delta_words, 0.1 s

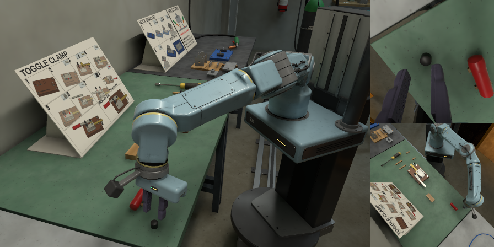R -76 459 448, -10 99 -14, -85 -1 52, 28. Base. Camera 1363, 0 49 87, 100 -1 0

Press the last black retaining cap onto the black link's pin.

R down 2 away 1 tipaway 0 close 1 B500500500
